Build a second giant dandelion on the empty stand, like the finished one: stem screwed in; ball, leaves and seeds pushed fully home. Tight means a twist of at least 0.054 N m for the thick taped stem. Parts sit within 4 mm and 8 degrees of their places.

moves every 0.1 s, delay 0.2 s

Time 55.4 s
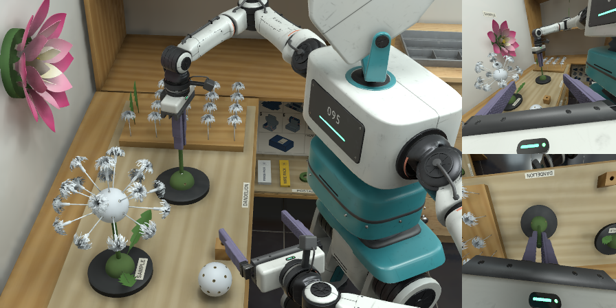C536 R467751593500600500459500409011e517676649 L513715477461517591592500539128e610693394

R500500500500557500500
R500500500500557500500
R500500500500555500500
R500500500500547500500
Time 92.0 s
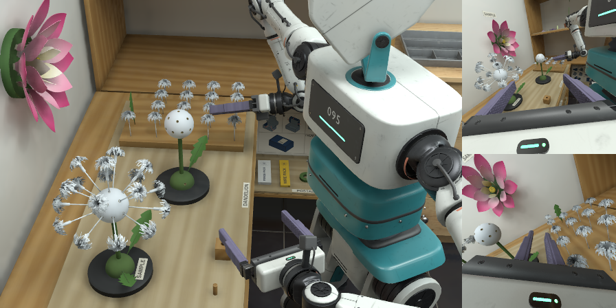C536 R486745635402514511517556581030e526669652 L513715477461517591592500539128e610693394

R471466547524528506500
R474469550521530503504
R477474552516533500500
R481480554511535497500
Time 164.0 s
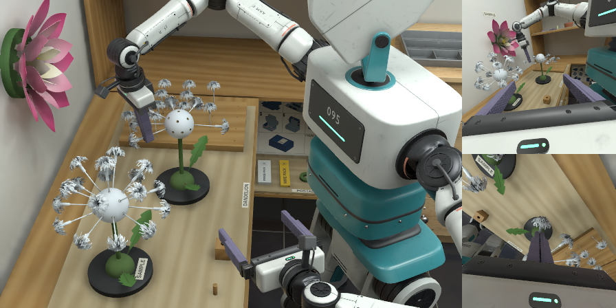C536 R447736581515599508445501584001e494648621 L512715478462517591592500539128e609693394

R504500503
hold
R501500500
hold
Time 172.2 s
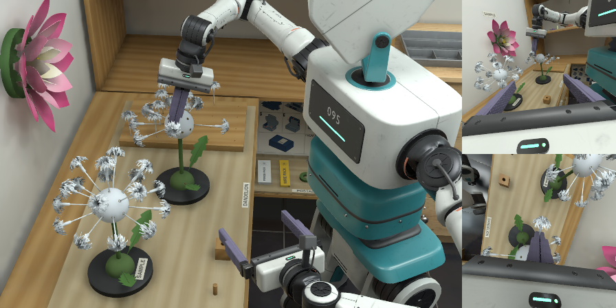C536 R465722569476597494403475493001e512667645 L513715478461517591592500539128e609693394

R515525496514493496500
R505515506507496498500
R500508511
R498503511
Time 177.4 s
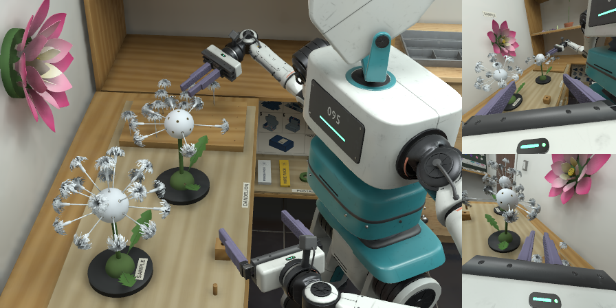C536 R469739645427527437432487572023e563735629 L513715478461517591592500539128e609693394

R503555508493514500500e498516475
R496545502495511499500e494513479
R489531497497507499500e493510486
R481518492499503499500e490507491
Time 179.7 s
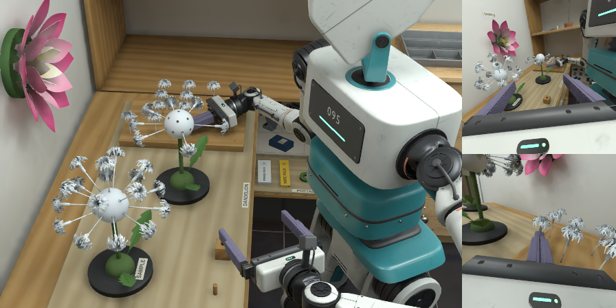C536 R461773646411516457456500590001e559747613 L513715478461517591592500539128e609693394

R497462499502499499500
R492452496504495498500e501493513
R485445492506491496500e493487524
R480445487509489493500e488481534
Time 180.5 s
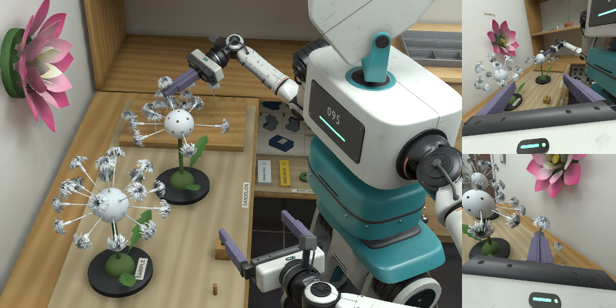C536 R451735639424535445439493579001e558738627 L513715478462517591592500539128e609693394

R484467455517487485500
R488475449518488484500
R492482445520490483500
R497492443522491483500
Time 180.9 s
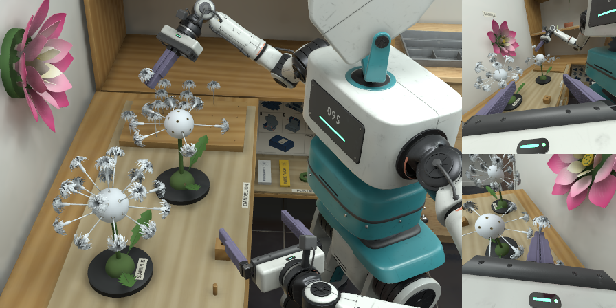C536 R443719620447563444423491563001e544719644 L513715478461517591592500539128e609693394

R503500442523492483500
R508508444523493485500
R512513446523494487500
R515517448522495489500e454425467
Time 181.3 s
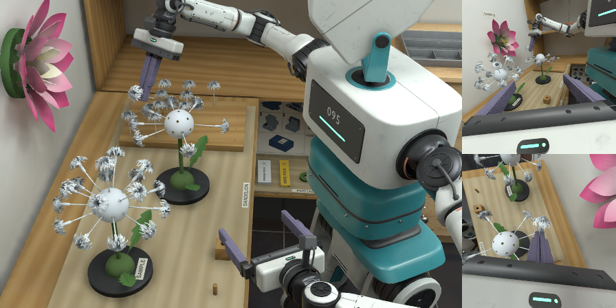C536 R442717598470588462414493551001e524690651 L513715478461517591592500539128e609693394

R517520450522496490500e452434451
R519524453522496492500e453447439
R519525459522495495500e459462435
R517524474516496497500
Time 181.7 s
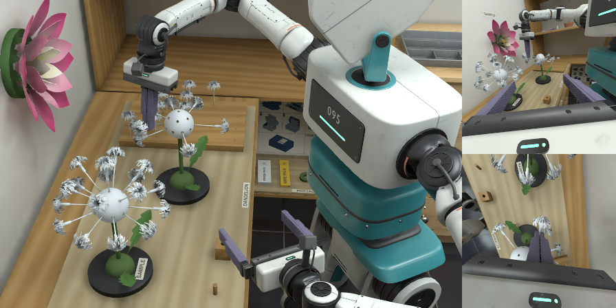C536 R449725574491600500409492541001e504656636 L513715478461517591592500539128e609693394

R512521492508498498500
R507514505502499499500
R504507509
R503503509
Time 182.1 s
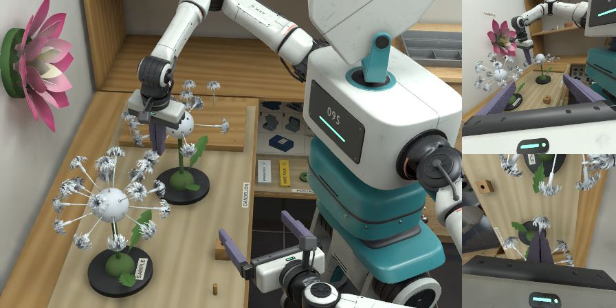C536 R456735565496598521407488535001e491646615 L513715477462517591592500539128e609693394

R503501508
R502499505
hold
R500500500
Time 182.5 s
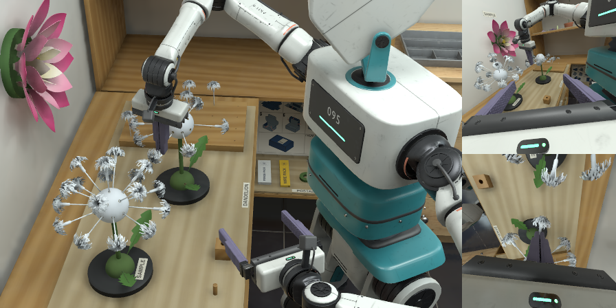C536 R457736569495598520407489535001e492648619 L513715478461517591592500539128e609693394

hold
hold
R501500503
R502500506501500500500
R502499507
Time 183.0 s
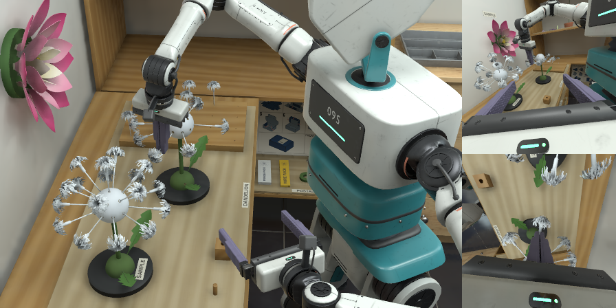C536 R457736569496598520407489535001e493648619 L513715478461517591592500539128e609693394

R502498506
R502500506
R503501508
R504500509
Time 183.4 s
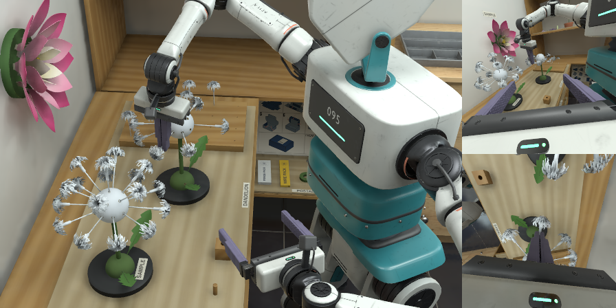C536 R458736571495598520407488534001e494648622 L513715477461517591592500539128e610693394

R503500509
R502500506
R501500502
hold
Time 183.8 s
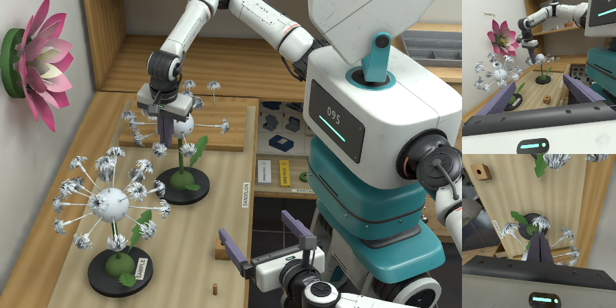C536 R459736575495598521407488535001e496649625 L513715478462517591592500539128e609693394

hold
R500500500500500500513
hold
hold
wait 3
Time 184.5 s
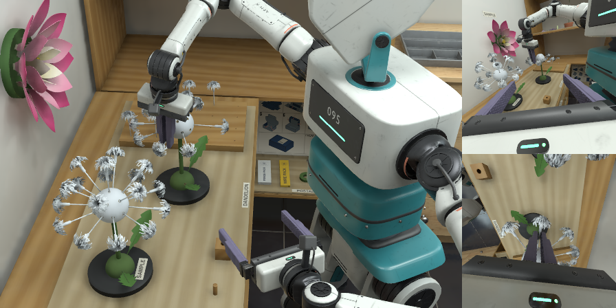C536 R460736575495598521407488535009e496649625 L513715478461517591592500539128e609693394

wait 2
R500492499
R500482497
R498473495497500500500
R493469496492500500500
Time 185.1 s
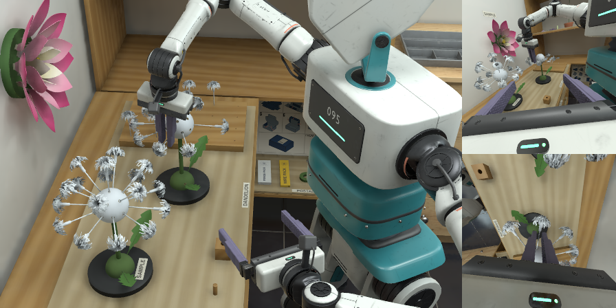C536 R460734575496598521407488535014e496649625 L513715478461517591592500539128e609693394

R482475504482499500500
R474484515473499501503
R474490527468501505500
R479492533467502508500
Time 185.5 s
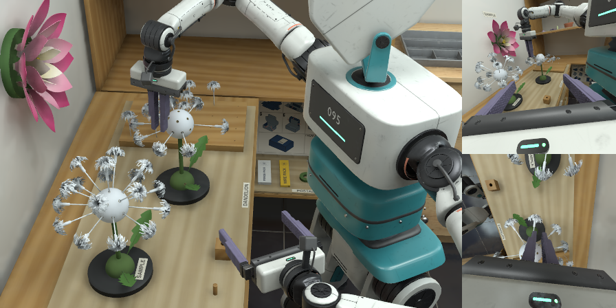C536 R456723574495600507407493535014e502650632 L513715477461517591592500539128e609693394

R486493535470503510500
R493493538474504511500
R497493542477505512500e538572501
R502495550478508514500e540565493
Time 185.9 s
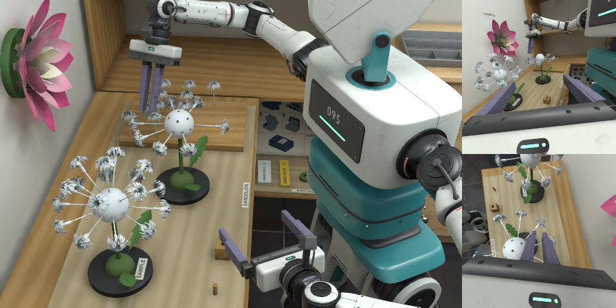C536 R446718590482588455408501539017e520682650 L513715478462517591592500539128e609693394

R508499558479511514503
R512504560482512514500
R515509559484513514504
R518515557486515513500
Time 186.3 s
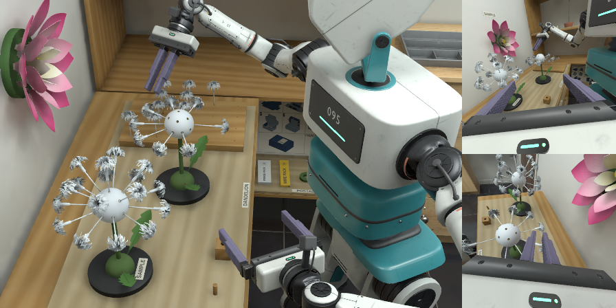C536 R448716609461565435413498549017e537712647 L513715478462517591592500539128e609693394

R520520555488516512505
R521526553490516510500
R522531550492517509500
R523536546493518508500
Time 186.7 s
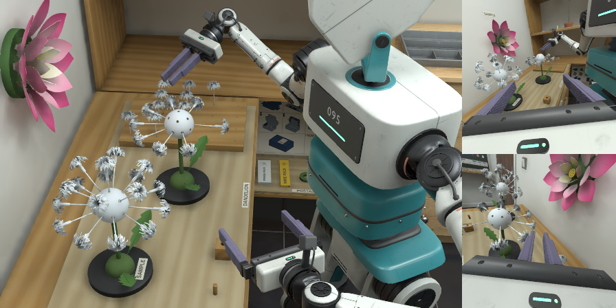C536 R457724637433536435429494570022e551729637 L513715478462517591592500539128e609693394

R524541541494518506500
R523547536495518505503
R522551531496518504500
R518555524496518502500e507516471
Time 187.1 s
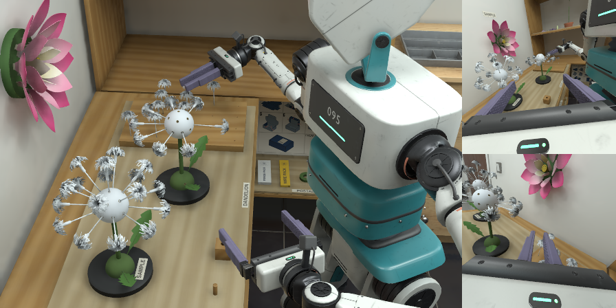C536 R467741656415521452450495587025e561738626 L513715478461517591592500539128e609693394

R512556517497517500500e502515471
R503548509498514499500e498512476
R493536503499510499500e494509483
R481521498e489506491
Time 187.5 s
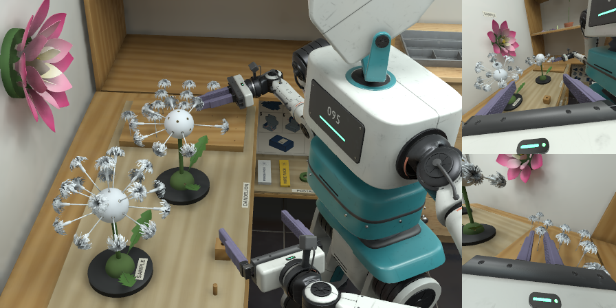C536 R474765666405516475474499597025e564745614 L513715478461517591592500539128e610693394

R474510495e485503497
R476504495
R482502496
R490501498
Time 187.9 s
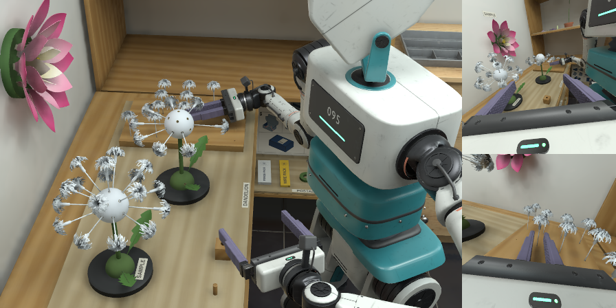C536 R465773664403516481480500598025e559748609 L513715478461517591592500539128e609693394

hold
hold
hold
hold
R501500500500500500475
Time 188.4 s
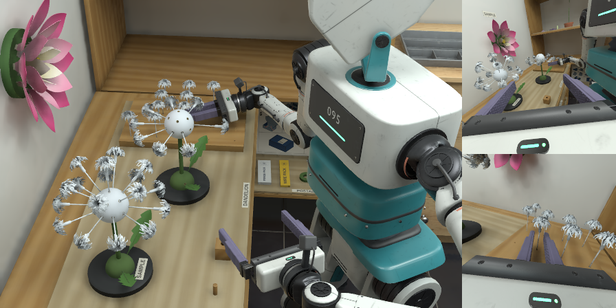C536 R462773664403517481480500598025e557748609 L513715478461517591592500539128e609693394

hold
hold
hold
hold
hold
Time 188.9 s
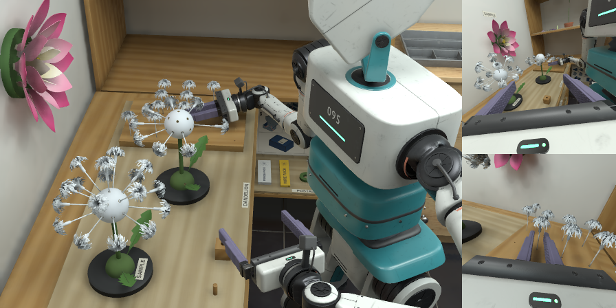C536 R462773664403517481480500598021e557748609 L513715478461517591592500539128e609693394

hold
hold
R499493500
R499484500
R499474500
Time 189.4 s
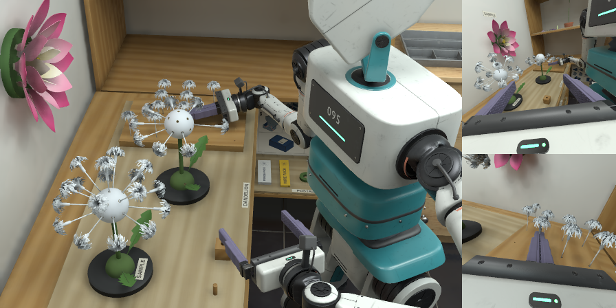C536 R462773664403517481480500598001e557748609 L513715478461517591592500539128e609693394

R498466498
R492459490499497500500e501499502
R485454482498493501500
R478453474498489501500
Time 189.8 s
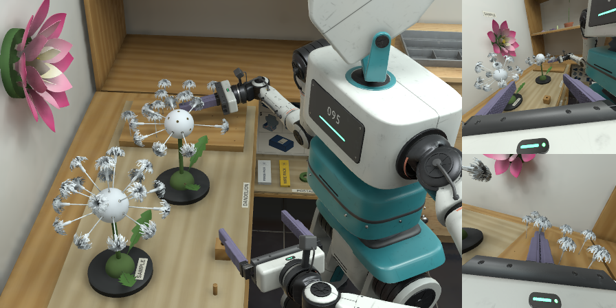C536 R461763663403517481480499598001e560748609 L513715478461517591592500539128e609693394

R475454468498486499500
R476455464498485497500
R478456461499484496500e480487524
R481458459500483493500
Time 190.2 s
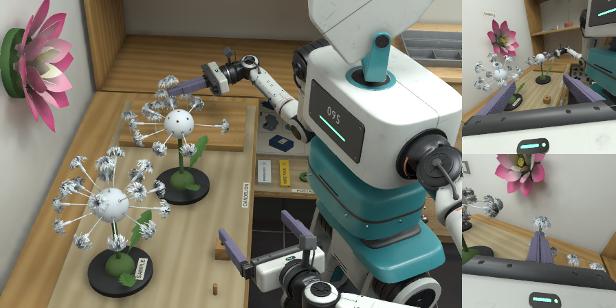C536 R454745655406516469469502595001e557746615 L513715478461517591592500539128e609693394

R484460456501483490500
R489464452502483487500
R493468449504483484500
R498474446506485482500
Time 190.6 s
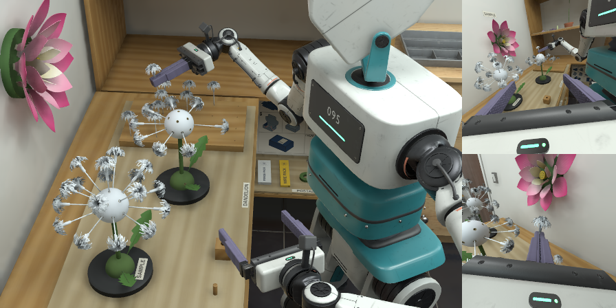C536 R444726637419524447447507584001e548738627 L513715478461517591592500539128e609693394

R501480444508488480500
R504485443509491479500
R505489443510494479500
R505495445511496481500
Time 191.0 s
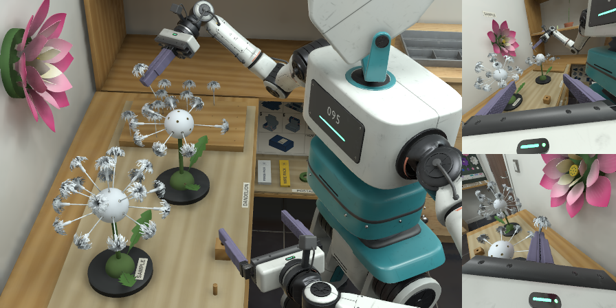C536 R442712611446551433431519570001e537722640 L513715478461517591592500539128e609693394

R506500450510498485500
R506506465507500490500
R506511480503500495500
R506512492500500498500
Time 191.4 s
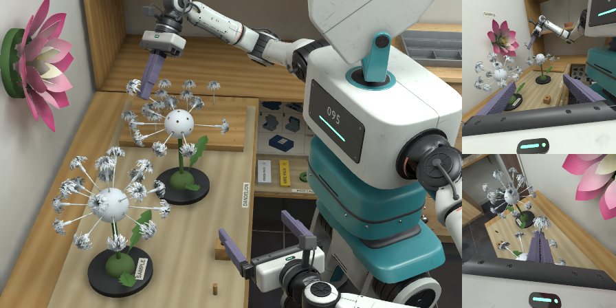C536 R444710587469574441433527569001e525701648 L513715477461517591592500539128e609693394

R506510499
R505507502
R504506503
R503503502
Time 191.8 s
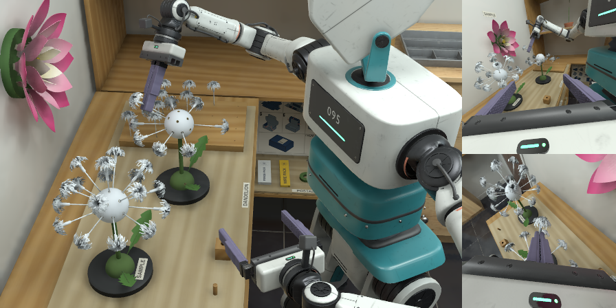C536 R447715582472577443435528570001e525700648 L513715478462517591592500539128e609693394

hold
hold
hold
R502503501500500501500
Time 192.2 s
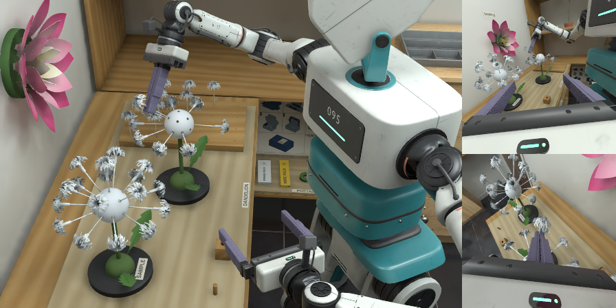C536 R448716583472577443435528570001e526703648 L513715478461517591592500539128e609693394

R504505502
R505504502
R504503502
R504505502
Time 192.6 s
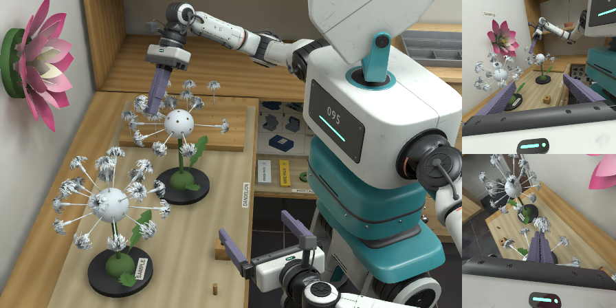C536 R449717583471577443434528570001e528705647 L513715478461517591592500539128e609693394

R505507503
R505507503
R505505503
R504503502
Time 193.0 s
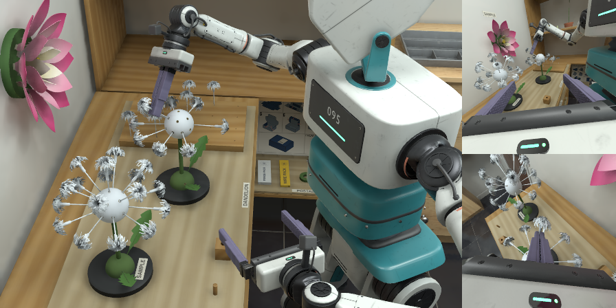C536 R452720584471577443434528570001e530708647 L513715478461517591592500539128e609693394

hold
hold
R500501500500499500513
hold
R500501500500500500500
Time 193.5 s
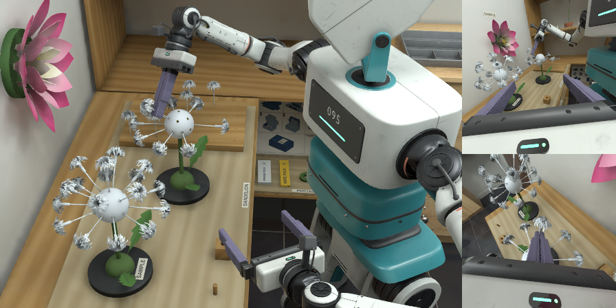C536 R453721585471577443434528570001e531710646 L513715477461517591592500539128e609693394

hold
hold
R500500500
hold
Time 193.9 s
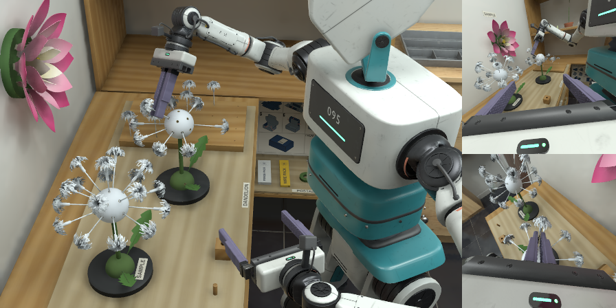C536 R453721585471577442434528570014e531710646 L513715478461517591592500539128e609693394

hold
R502494505
R504487510
R505480518499500501500
R501478525497500503500
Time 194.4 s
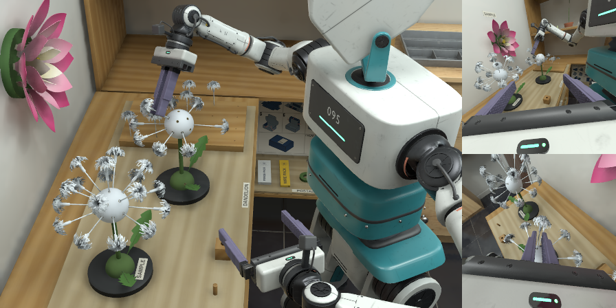C536 R454719586471577442434528570014e531710646 L513715478461517591592500539128e609693394

R487488532493500508500
R473501538488501514503
R466511544486503518500
R467517548486506521505
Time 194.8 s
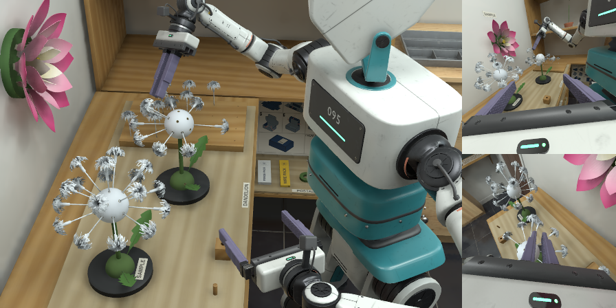C536 R451713598465569437432527568014e532712646 L513715477461517591592500539128e609693394

R475520551487510523500
R484522555490514523500
R495527555493517521500
R505532552496519518503
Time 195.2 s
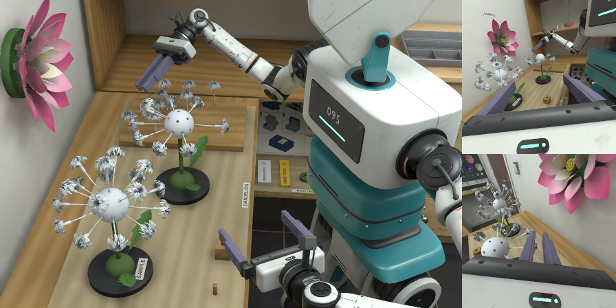C536 R439719617444543429430521568019e537726637 L513715478461517591592500539128e609693394

R513539546499519514500
R518545539501519510500
R520550530502518507500e522523464
R521553523502517504500e519520463
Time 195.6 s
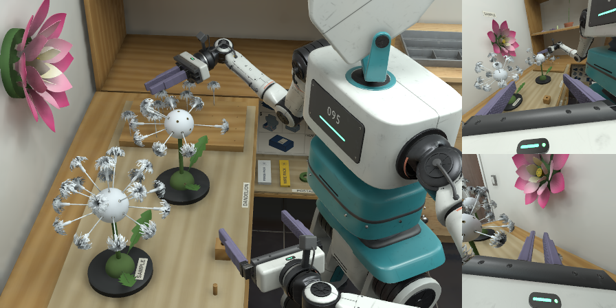C536 R442735641416518448449508586022e547740625 L513715478461517591592500539128e609693394

R519556515503515501500e515516465
R515556509503513500500
R505547504503510499500
R495535499502507498500
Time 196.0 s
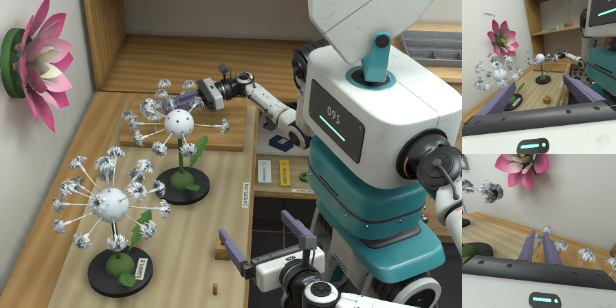C536 R451759650405514471471502596022e556748609 L513715478461517591592500539128e609693394

R482520496501503499500
R474510494
R475504494
R482503496
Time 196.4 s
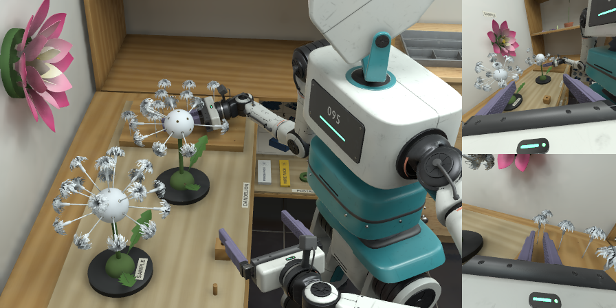C536 R447772650403515479479500598022e554751602 L513715477461517591592500539128e609693394

R490501498
Re496501497
hold
hold
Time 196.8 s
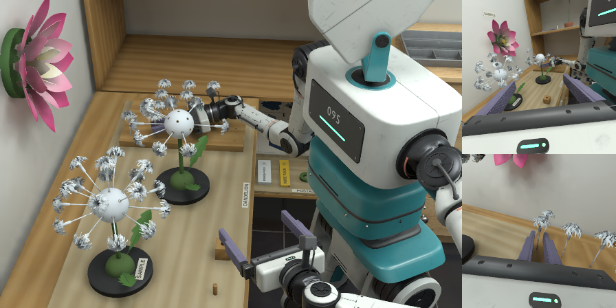C536 R440773648404516479479500598022e549751603 L513715478461517591592500539128e609693394

R500500500500500500478
hold
hold
hold
hold
